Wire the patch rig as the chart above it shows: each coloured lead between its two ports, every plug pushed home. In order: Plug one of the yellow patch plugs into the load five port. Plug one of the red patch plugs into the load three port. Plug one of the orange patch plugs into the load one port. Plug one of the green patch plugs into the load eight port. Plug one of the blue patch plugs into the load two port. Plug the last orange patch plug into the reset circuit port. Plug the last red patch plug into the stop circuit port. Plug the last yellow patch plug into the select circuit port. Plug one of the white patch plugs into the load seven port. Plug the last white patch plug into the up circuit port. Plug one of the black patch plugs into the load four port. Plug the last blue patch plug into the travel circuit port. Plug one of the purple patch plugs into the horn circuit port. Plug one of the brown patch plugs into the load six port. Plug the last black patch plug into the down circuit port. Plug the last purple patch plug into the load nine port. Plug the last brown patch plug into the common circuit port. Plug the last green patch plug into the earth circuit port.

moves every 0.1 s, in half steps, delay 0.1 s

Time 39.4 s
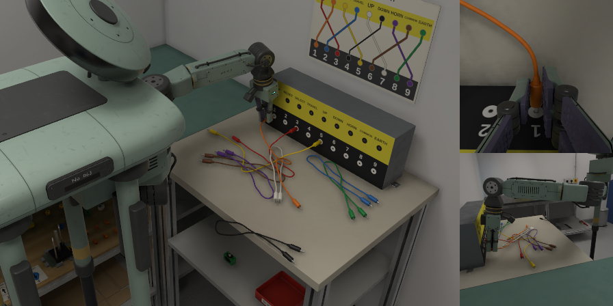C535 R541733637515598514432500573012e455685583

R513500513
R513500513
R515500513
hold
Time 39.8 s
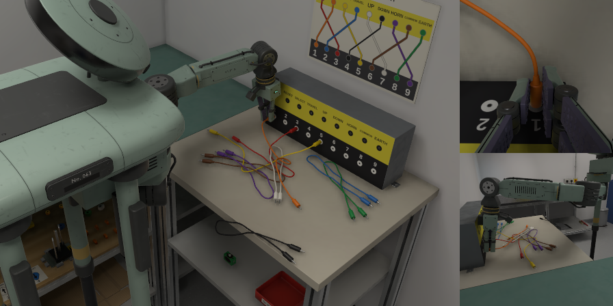C535 R542733639515598513432500573012e457685583

hold
R503502503
R498502499
R496502499
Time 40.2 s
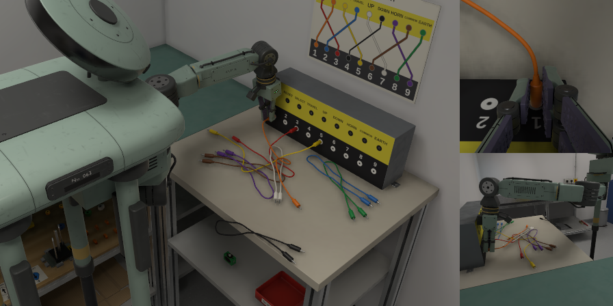C535 R543733639515598514432500573012e458686583

hold
R498500499
hold
R498500499500498500515
R498500499500498500509
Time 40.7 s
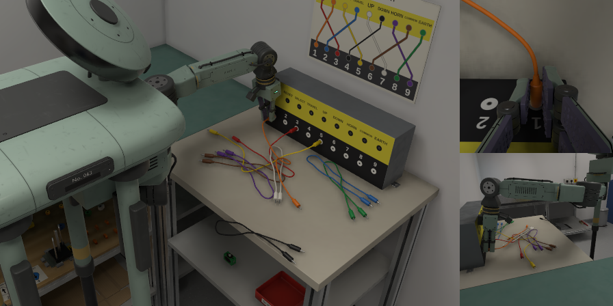C535 R543733639516598515432500573012e457686583

hold
hold
R501496496
R498478480500502500500e490482499
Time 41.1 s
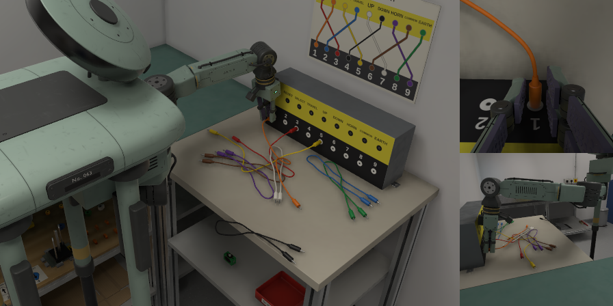C535 R542733639516598515431500573021e456686583

R501460458500506500500e482472496
R523464425499522502500e489478496
R547484397497540501500e501492498
R560496387497554501500e515500501
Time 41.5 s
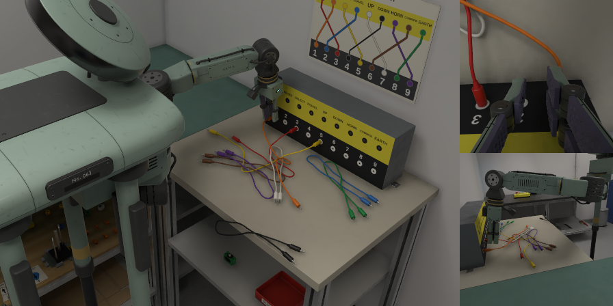C535 R545727627517598513440500580021e454682582

R564500384497564501500e525506502
R565498380497574501500e533510502
R565500380497578501500e544512502
R562500383499582502500e551510500
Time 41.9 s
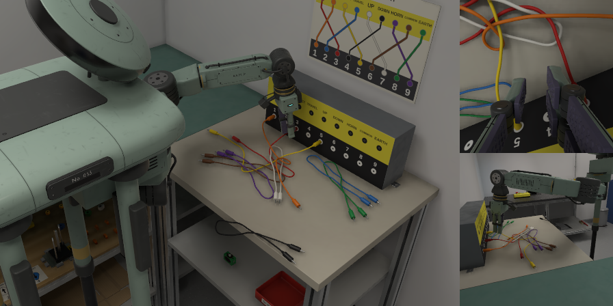C535 R558727602520598503483500599021e458682582

R562500383499584502500e562512497
R562498383499586502500e570508493
R561498385497586501500e575506489
R561498385500586500500e581504485
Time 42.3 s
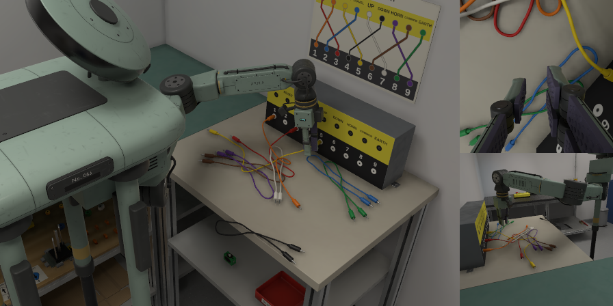C535 R571727578517598492543500590021e470684582

R563498380500586500500e592504478
R561498385500578500500e594504472
R562500383500576500500e596502464
R560500387502566501500e594498457
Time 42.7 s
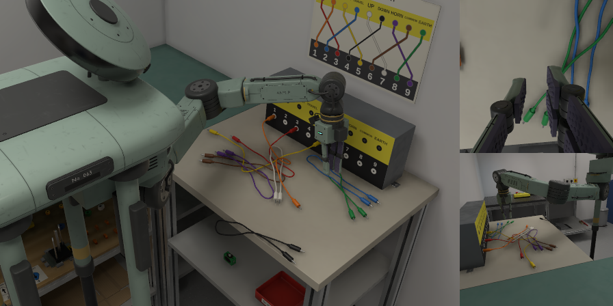C535 R584726553509598484587500550021e489685577

R560502389502560501500e590496452
R548506411500544500500
R533512437501528498500
R517510468501514498500
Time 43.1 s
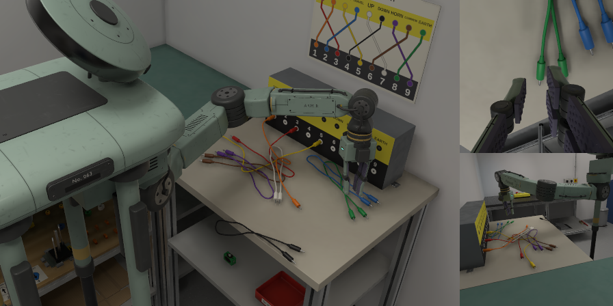C535 R595727532501599483599501513021e507685567

hold
hold
hold
hold
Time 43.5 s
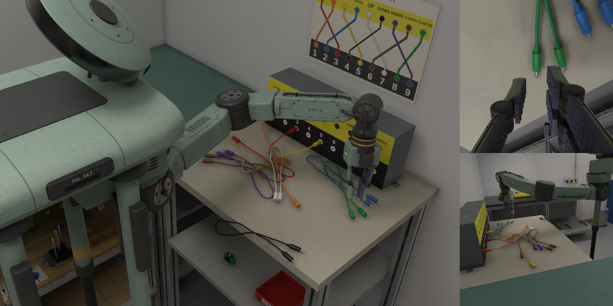C535 R596728530501599483600500509021e510686565

hold
R497500501
hold
hold
hold
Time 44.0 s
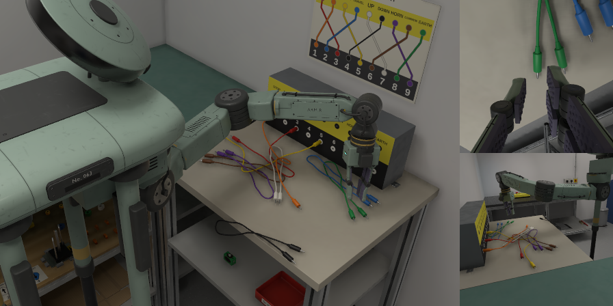C535 R596728530502599483600500510021e510686566

R501526504
R501552511
R501566511e493530508
R500560506e494526506
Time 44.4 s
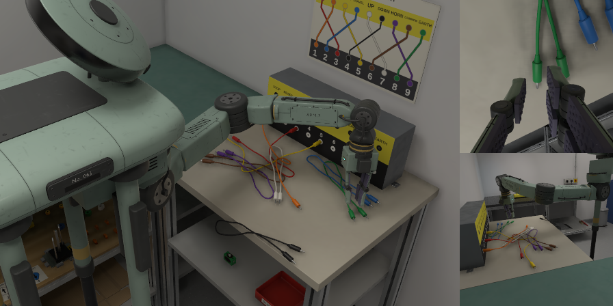C535 R596735531501599483600500510021e509689566

R499546502e494520504
R500530500
R500514500
R500508500
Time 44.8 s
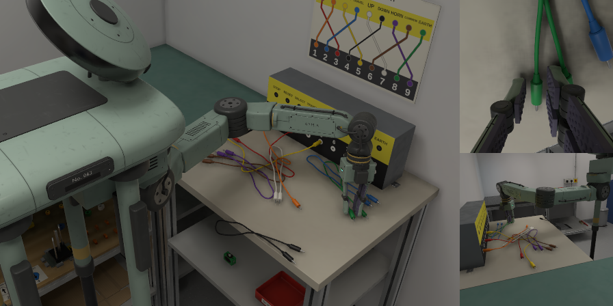C535 R596744532501599483600500510021e509693567

R500504500
R500504500500500500479
hold
hold
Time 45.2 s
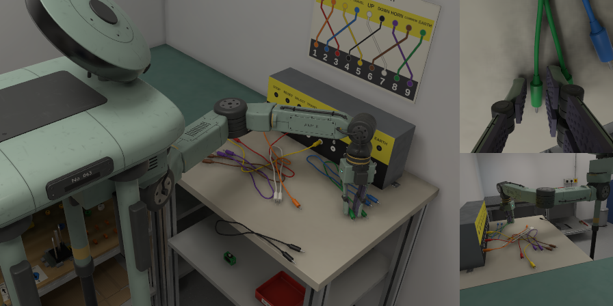C535 R596744532502599484600500509017e508694567

hold
hold
hold
hold
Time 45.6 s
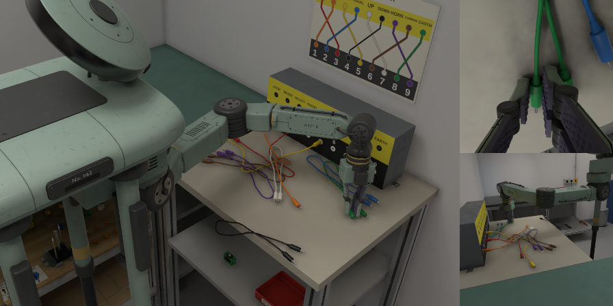C535 R596744532502599484600500509012e508694567

hold
R499476504499486502500
R498450512499470502500
R498444525498444499500e477470513
R496456537498420499500e464472520
